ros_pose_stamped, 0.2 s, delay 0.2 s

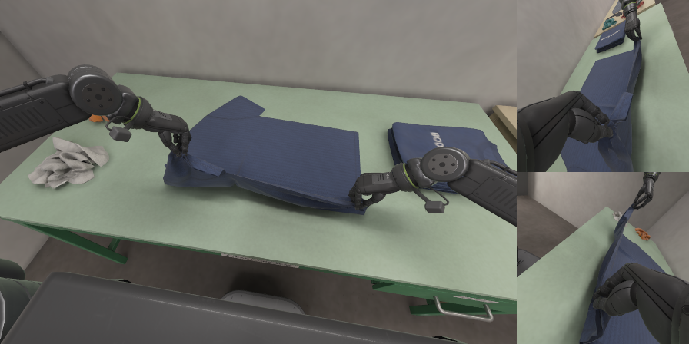R 406 -217 892, -11 0 -99, 17 99 -2, 0, tips 13 34 105, 19 42 106, 3 43 105, -11 38 102, -24 40 92. L 427 250 1003, -12 0 -99, -66 75 8, 0, tips 13 -33 105, 19 -45 106, 1 -44 106, -11 -38 102, -23 -39 92. Base. Head 9 54. Camera 125 11 1384, 57 9 -81, 15 -99 0
right_pose: {position: {x: 0.4063, y: -0.2175, z: 0.8919}, orientation: {x: -0.086, y: -0.995, z: 0.007, w: 0.057}}
right_gripper: {position: 0.0000}
right_thumb: {thumb_x: 0.0128, thumb_y: 0.0336, thumb_z: 0.1047}
right_index: {index_x: 0.0190, index_y: 0.0424, index_z: 0.1056}
right_middle: {middle_x: 0.0027, middle_y: 0.0427, middle_z: 0.1051}
right_ring: {ring_x: -0.0107, ring_y: 0.0382, ring_z: 0.1020}
right_little: {little_x: -0.0235, little_y: 0.0396, little_z: 0.0920}
left_pose: {position: {x: 0.4267, y: 0.2497, z: 1.0025}, orientation: {x: 0.355, y: -0.933, z: -0.021, w: 0.056}}
left_gripper: {position: 0.0000}
left_thumb: {thumb_x: 0.0126, thumb_y: -0.0333, thumb_z: 0.1053}
left_index: {index_x: 0.0186, index_y: -0.0450, index_z: 0.1064}
left_middle: {middle_x: 0.0008, middle_y: -0.0439, middle_z: 0.1056}
left_ring: {ring_x: -0.0107, ring_y: -0.0381, ring_z: 0.1022}
left_little: {little_x: -0.0233, little_y: -0.0395, little_z: 0.0919}
base: {forward: 0.0000, left: 0.0000, turn_left: 0.000}
head: {pan: 0.150, tilt: 0.948}

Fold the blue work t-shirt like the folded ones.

right_pose: {position: {x: 0.4219, y: -0.2175, z: 0.8908}, orientation: {x: -0.086, y: -0.994, z: 0.006, w: 0.067}}
right_gripper: {position: 0.0004}
right_thumb: {thumb_x: 0.0185, thumb_y: 0.0720, thumb_z: 0.0795}
right_index: {index_x: 0.0139, index_y: 0.0183, index_z: 0.0916}
right_middle: {middle_x: 0.0043, middle_y: 0.0320, middle_z: 0.0994}
right_ring: {ring_x: -0.0104, ring_y: 0.0385, ring_z: 0.1026}
right_little: {little_x: -0.0234, little_y: 0.0396, little_z: 0.0920}
left_pose: {position: {x: 0.4474, y: 0.2493, z: 0.9871}, orientation: {x: 0.358, y: -0.931, z: -0.025, w: 0.064}}
left_thumb: {thumb_x: 0.0183, thumb_y: -0.0740, thumb_z: 0.0789}
left_index: {index_x: 0.0153, index_y: -0.0198, index_z: 0.0926}
left_middle: {middle_x: 0.0041, middle_y: -0.0326, middle_z: 0.0995}
left_ring: {ring_x: -0.0105, ring_y: -0.0378, ring_z: 0.1016}
left_little: {little_x: -0.0229, little_y: -0.0399, little_z: 0.0918}
base: {forward: -0.0001, left: -0.0002, turn_left: 0.000}
